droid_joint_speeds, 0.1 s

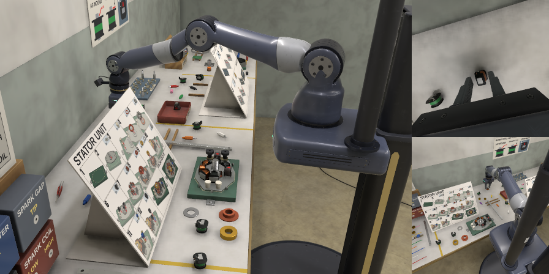R joints 8 87 20 2 68 163, 745 -85 833, 7 2 -100, 15 -99 0, 36. Torso joints 587. Base. Camera 136 1190 1483, 19 -87 -46, -97 -22 2

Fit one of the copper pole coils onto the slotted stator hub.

[0.00, 0.01, -0.02, 0.00, 0.01, 0.00, 0.67, 0.000, 0.000, 0.000, 0.00]
